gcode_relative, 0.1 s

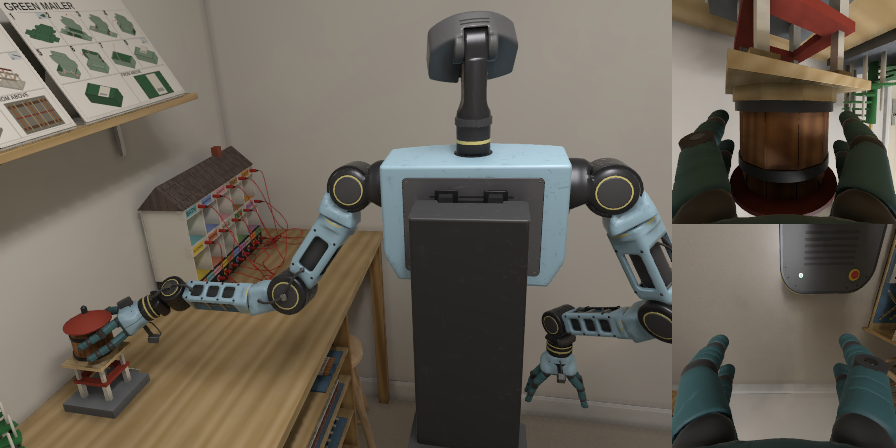R 265 -199 728, 0 0 -100, 0 100 0, 112, tips 19 -66 131, 19 66 131, -19 66 131, -19 -66 131. L -59 872 1012, -44 83 -34, -88 -47 0, 112, tips 18 66 131, 19 -66 131, -19 -66 131, -19 66 131. Base. Camera -945 -39 1681, 89 28 -36, 27 -96 -8

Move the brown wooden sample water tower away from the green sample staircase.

T2 G91 G1 X0.0 Y0.0 Z0.0 A0.0 B0.0 C0.0 S105.8
